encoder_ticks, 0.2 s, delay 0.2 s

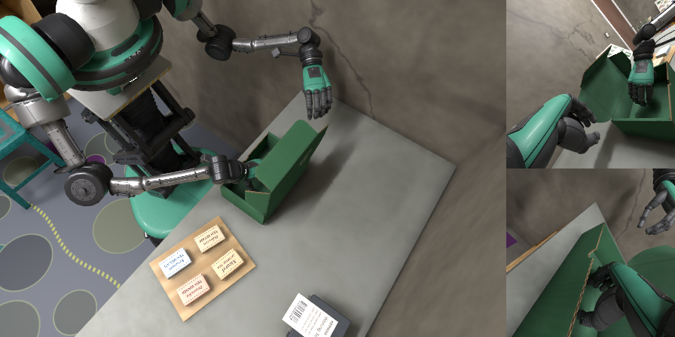R joints 41 21 -56 86 53 -50 -50, 511 36 819, 38 1 -92, 5 100 4, 51, tips 15 13 124, 21 78 126, 4 80 125, -13 80 122, -28 82 109. L joints 15 21 16 101 72 -75 -56, 524 260 964, 38 -33 -87, -56 67 -49, 15, tips 15 -32 124, 21 -62 126, 4 -62 125, -12 -63 121, -27 -65 109. Torso joints 299. Base. Camera 754 -344 1755, -28 38 -88, 80 61 1
2516,2286,1415,3024,2654,1476,1478,51,15,13,124,21,78,126,4,80,125,-13,80,122,-28,82,109,2216,2283,2230,3201,2868,1193,1413,15,15,-32,124,21,-62,126,4,-62,125,-12,-63,121,-27,-65,109,299,0,0,2048

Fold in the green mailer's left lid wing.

2516,2277,1407,2997,2653,1477,1469,55,18,14,125,25,88,126,4,80,125,-13,81,122,-28,82,109,2310,2294,2206,3065,2901,1183,1365,11,15,-35,124,21,-59,125,4,-60,125,-12,-60,121,-27,-62,109,298,0,0,2048
